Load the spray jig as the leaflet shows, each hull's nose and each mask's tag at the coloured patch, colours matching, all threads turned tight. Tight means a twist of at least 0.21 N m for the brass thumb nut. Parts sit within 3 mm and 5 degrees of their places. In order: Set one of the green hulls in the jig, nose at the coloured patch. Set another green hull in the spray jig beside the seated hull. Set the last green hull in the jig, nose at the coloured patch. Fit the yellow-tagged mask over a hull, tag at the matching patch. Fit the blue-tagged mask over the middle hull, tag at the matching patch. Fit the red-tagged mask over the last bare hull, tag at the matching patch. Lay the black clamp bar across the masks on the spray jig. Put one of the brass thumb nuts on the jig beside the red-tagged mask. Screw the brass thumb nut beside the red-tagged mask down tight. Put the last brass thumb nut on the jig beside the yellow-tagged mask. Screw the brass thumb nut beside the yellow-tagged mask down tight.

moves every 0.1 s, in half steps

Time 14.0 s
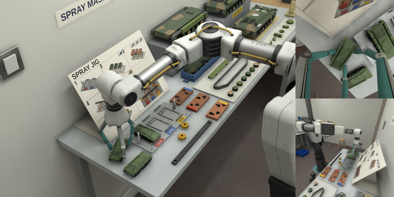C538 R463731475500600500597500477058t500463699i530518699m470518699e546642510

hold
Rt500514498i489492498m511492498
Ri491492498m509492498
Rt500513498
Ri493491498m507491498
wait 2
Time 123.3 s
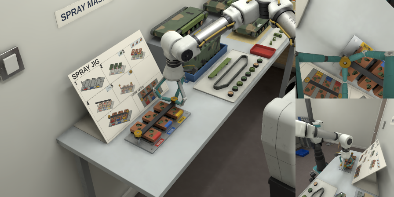C538 R516730534500600499438500421023t500483665i516509666m485509665e602626546

R487496507500646500500
R489494509502648500500m521486486
R493496512502648500500e492488495
R499494512500648500500e498484496
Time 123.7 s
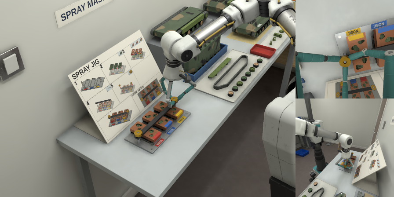C538 R516730535500600500400500497023t500482665i518507666m487509665e601624545

R501494510500648500500
R505494510500648500500i473491484m518486487
R507494509500648500500e504488498
R510496507498648500500e500482496
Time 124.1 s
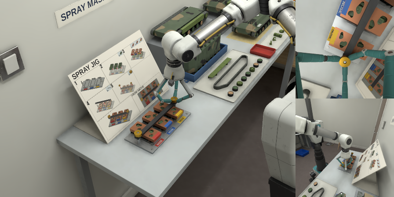C538 R516730535499600500433499575023t500482665i518507666m487508666e601621545

R512496505498648500500
R512494501498644500500
R512496499498634500500e500486496
R512496497498622500500e496482494
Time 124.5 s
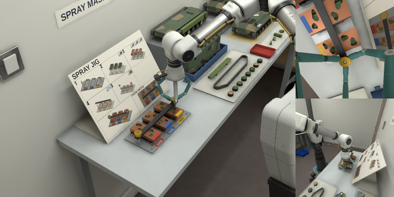C538 R517730534499600500509500600023t500482665i520505666m489510666e600618544

R510494497500610500500i471493484m516483486e494484494
R510494497500598500500i469496484m515482487e496490496
R508496497500586500500e496490496
R510494497500566500500i467501484m514481487e500494498
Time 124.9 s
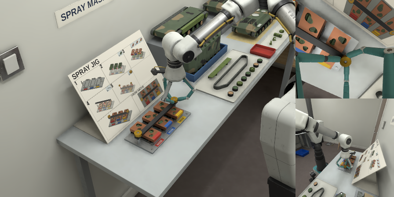C538 R517730534500600501561500579023t500483665i522500666m491512666e599615542

Rt500519489i466503483m513479486e504498500
R510496499498518500500
Rt500519489i465503483m511478486
hold
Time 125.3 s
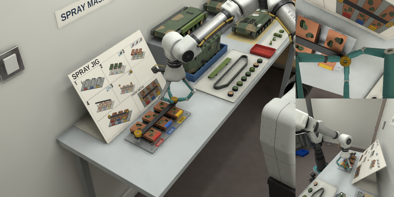C538 R517730533500600500569500572023t500483665i521503666m491511666e599615542

Ri465503483m511477486
Rt500515492i473497487m512486490
Rt500505497i490499497m504494497
Rt500500499i500498500m500501500
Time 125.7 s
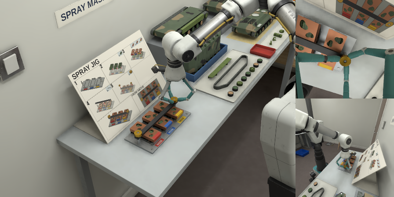C538 R517730534500600500569500572024t500481665i522503667m491511666e599615542

Rt500499500i500499500m499501500
Rt500499500i500501500m498502500
Rt500499499m497502500
Rt500496499i501505499m493503500
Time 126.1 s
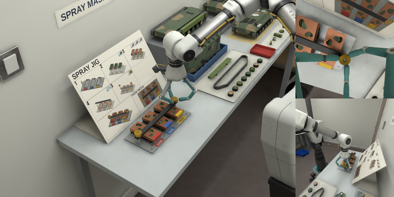C538 R518729534500600500570500571031t500477666i525503667m488513666e599614542

Rt500492501i503508500m488503501
Rt500491502i503509500m489502501
Rt500496502i500507501
Rt500501501m497500501
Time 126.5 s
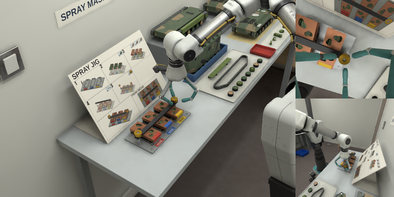C538 R518730534500600500570500572046t500470667i527514667m477515667e600615542

Rt500502500i498501500
Rm499499500
Ri499500500
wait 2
R500486496502498500500
R500474494502492500500
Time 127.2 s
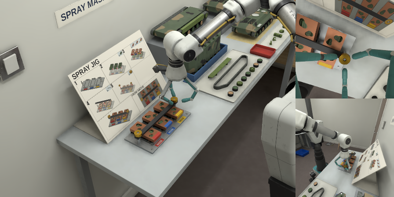C538 R518729533500600500569500572044t500471667i525514667m476514667e600614542

R499450486500476500500
R500430476500458500500t500499500i501501500m499501500
R500410464500430500500e521464491
R501400454500410500500e519462489
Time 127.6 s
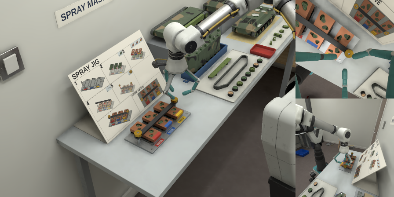C538 R518717530500600500546500589046t500471667i526515667m475515667e602610541

R501408448500394500500e520472493
R504428446500390498500e512486497
R503454450500394498500e506498500
R501474454500406498500e500504502
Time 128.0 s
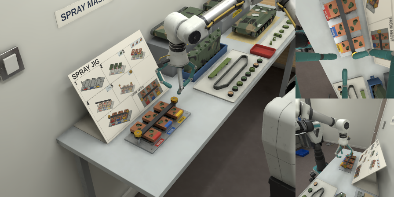C538 R519705521500600500484500599047t500471667i526515668m475515667e604606540

R500488464500428500500e502508504
R500494476500450500500
R501498486
hold
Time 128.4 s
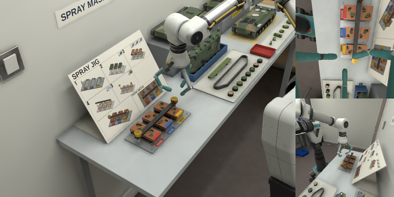C538 R519705517500600500457500590047t500471667i526515668m475515667e604606540

hold
hold
R500498498500500500500
hold
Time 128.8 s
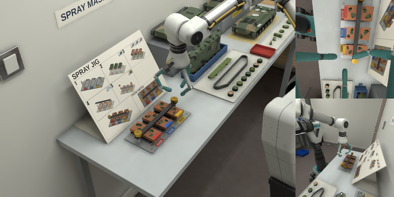C538 R519705517500600500457500590047t500471667i526515668m475515667e604607540

hold
hold
hold
hold
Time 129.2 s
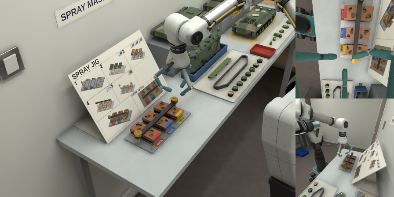C538 R519705517500600500457500590047t500471667i526515668m475515667e604607540

done
